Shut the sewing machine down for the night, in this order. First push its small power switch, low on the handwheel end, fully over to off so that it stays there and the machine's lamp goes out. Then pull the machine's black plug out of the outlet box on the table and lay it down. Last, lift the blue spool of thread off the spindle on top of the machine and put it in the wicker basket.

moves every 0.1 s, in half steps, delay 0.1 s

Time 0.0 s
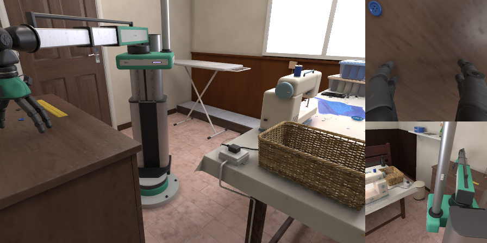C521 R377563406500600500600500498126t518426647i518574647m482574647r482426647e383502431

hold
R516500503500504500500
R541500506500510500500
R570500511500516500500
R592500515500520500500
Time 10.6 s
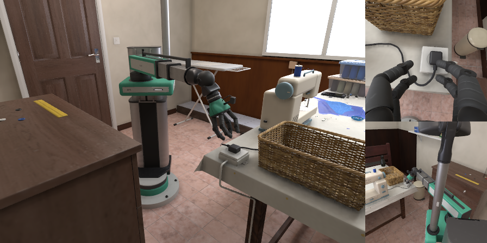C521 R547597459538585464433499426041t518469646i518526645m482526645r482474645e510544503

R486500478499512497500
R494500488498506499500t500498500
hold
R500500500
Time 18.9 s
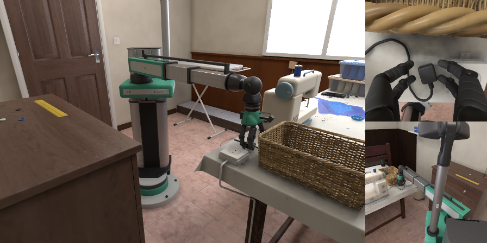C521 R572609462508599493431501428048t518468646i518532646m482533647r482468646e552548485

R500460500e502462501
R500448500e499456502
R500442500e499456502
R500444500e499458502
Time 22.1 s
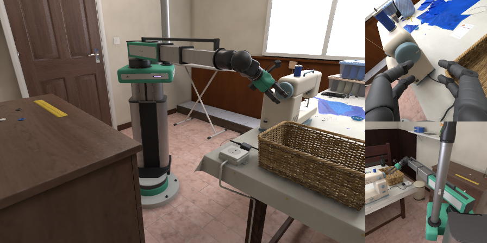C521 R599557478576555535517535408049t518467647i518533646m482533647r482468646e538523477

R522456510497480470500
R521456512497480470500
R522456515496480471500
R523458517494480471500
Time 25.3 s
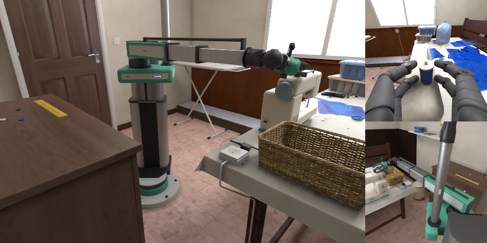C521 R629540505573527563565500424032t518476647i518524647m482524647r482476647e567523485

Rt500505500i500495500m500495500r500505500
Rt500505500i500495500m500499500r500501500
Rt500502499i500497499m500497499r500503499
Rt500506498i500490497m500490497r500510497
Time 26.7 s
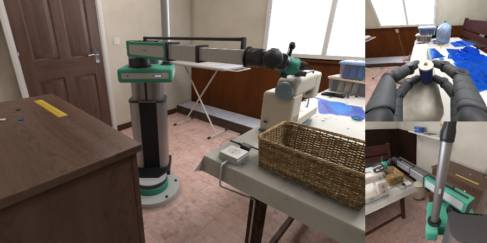C521 R629538505573527563565500424021t518481646i518518646m482520646r482480646e567522485

R500448500e497456501
R500448500e498456499
R500454500e499458502
R500468500e499464502
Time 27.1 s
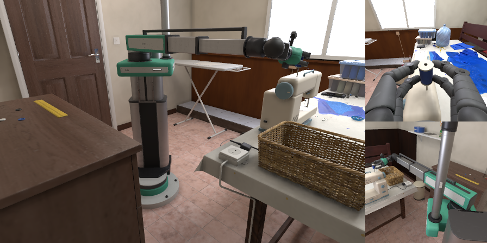C521 R629528505573526563565500424021t518481646i518518646m482520646r482480646e567512485

hold
hold
R497502496
R484500482
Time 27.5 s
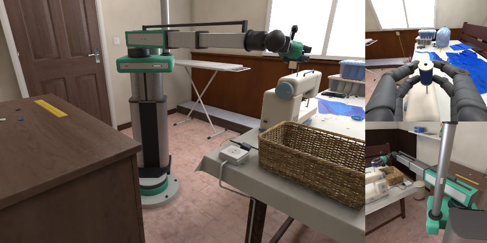C521 R629524505573527563565500424021t518481646i518518646m482520646r482480646e567507485

R470504461499502502500
R464518436494502508500
R463534420487502514500
R471548416482502518500
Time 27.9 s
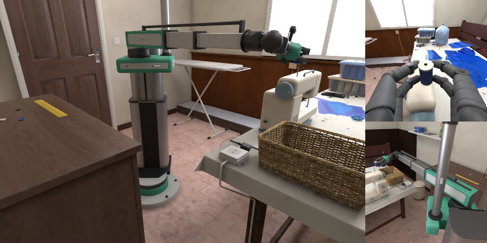C521 R623525497573530562564500423021t518481646i518518646m482520646r482480646e562507478

R479558419480502524500
R486562422478502527500
R488564428477502529500
R490562433476500531500
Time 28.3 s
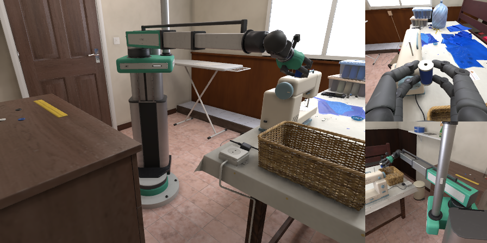C521 R618538479567550555563500423021t518481646i518518646m482520646r482480646e561507465

R492560438476500531500
R491556440477500529500
R490552442477500529500
R489550444477500529500
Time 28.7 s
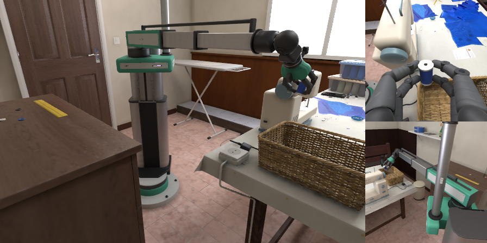C521 R615551464553572544563501423021t518481646i518518646m482520646r482480646e567507457

R488546446476500528500
R487540443476500528500
R487534443476498528500
R489528444476498528500
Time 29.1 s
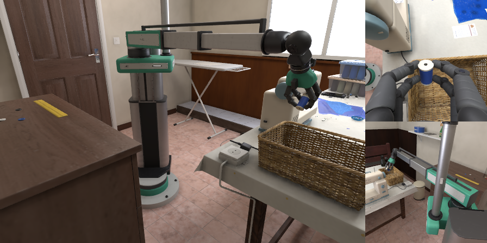C521 R612562451535589530563501422021t518481646i518518646m482520646r482480646e575507452

R488524446476500528500
R488520446477500529500
R488514446477498529500
R488508446476498528500
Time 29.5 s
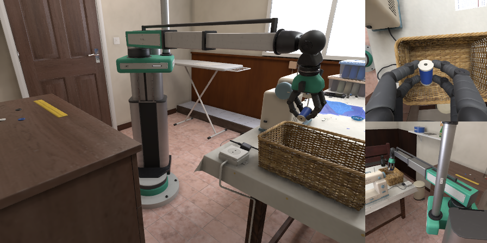C521 R609567438515598513564501423021t518481646i518518646m482520646r482480646e584507449

R486502445474498527500
R489498444476498528500
R493492446476500526500
R495490455481500522500
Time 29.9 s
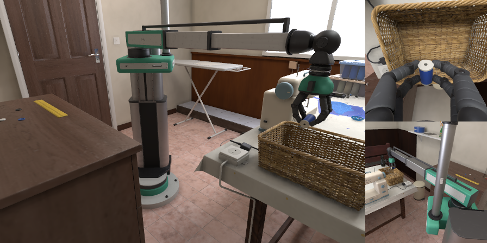C521 R605568425493600495565500424021t518481646i518518646m482520646r482480646e593507447

R494490466485500517500
R496494480491500509500
hold
hold
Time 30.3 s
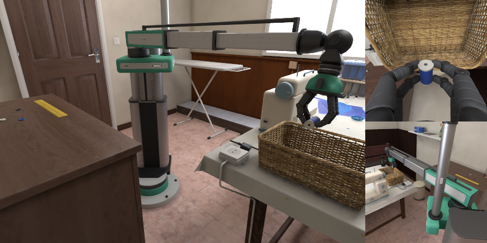C521 R604567417481597484565500424021t518481646i518518646m482520646r482480646e599507445

hold
R500502500
R500506500
R500516500e502516501
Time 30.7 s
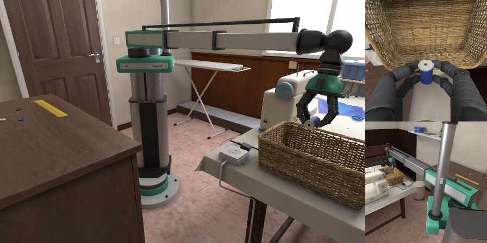C521 R604567417481597483565500424021t518481646i518518646m482520646r482480646e599507445

R500528500e501528503
R500540500e500538500
R500550500e498542499
R500556500e496544498
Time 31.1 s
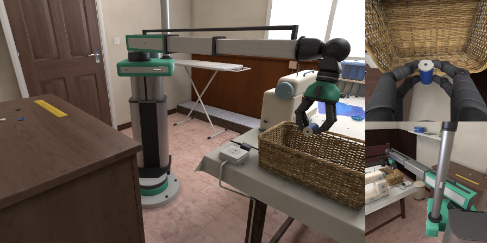C521 R604574417481597483565500424021t518481646i518518646m482520646r482480646e599513446

R500556500e498542499
R500554500e500542500
R500554500e500542500
R500554500e502542501
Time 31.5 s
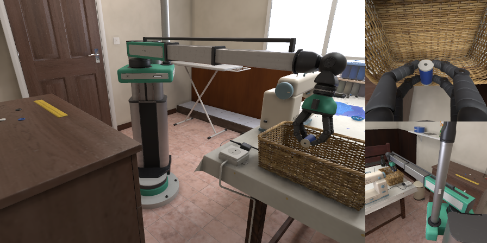C521 R604584417482597484565500424021t518481646i518518646m482520646r482480646e598523445

R500556500e500542500
R500554500e500542500
R500554500e500542500
R500556500e500542500
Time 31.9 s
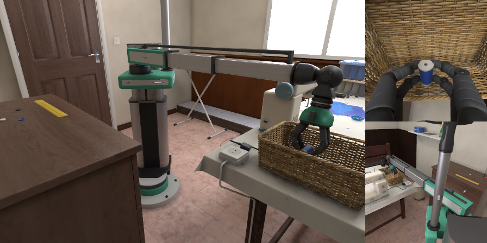C521 R604594417482597484565500424021t518481646i518518646m482520646r482480646e598533445

R500554500e500542500
R500554500e502542501
R500554500e502542501
R500552500e502542501
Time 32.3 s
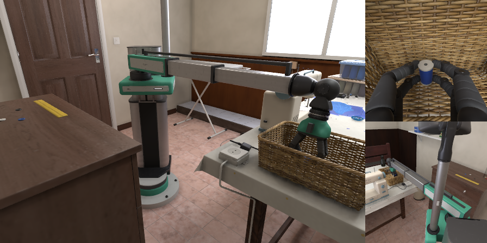C521 R604604417482597484565500424021t518481646i518518646m482520646r482480646e598543445

R500544500e503542504
R500534500e505534504
R500516500e504518502
R500502500
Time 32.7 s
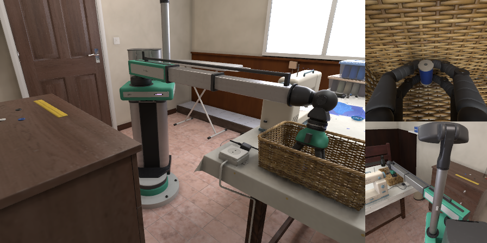C521 R604612417481597483565500424021t518481646i518518646m482520646r482480646e599552446

Rt500511496i500485495
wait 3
Rt500506498i500492497m500492497r500509497
Rt500499500i500499500m500499500r500501500
Rt500498500i500501500m500501500r500499500
Rt500497500i500502500m500502500r500497500
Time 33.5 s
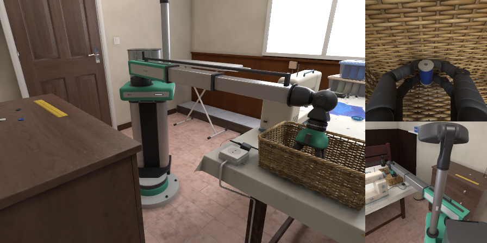C521 R604612417481597483565500424022t518481646i518519646m482521646r482480646e599552445

Rt500497500i500504500m500504500r500497500
Rt500493500i500509500m500508500r500492500
Rt500490500i500512500m500510500r500490500
Rt500491500
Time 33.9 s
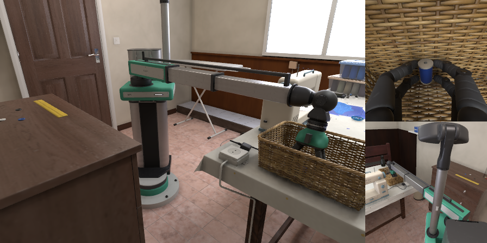C521 R604612417481597483565500424031t518476646i518523647m482525646r482475647e599552445

hold
hold
Rm500501500
hold
hold
